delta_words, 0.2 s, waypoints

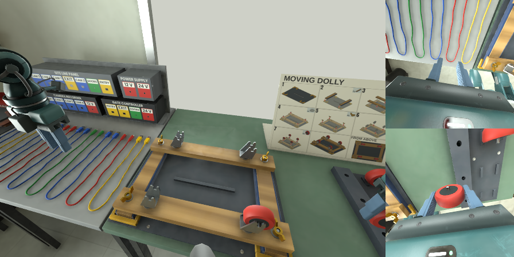R 427 367 166, 0 100 0, 97 0 -23, 63. L -361 294 320, -1 100 0, 95 1 -30, 34. Base. Camera 460, 0 60 80, 100 0 0

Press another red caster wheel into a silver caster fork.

R left 116 up 31 away 21 tipaway 0 close 10 L right 0 tipnear 1 B500500500
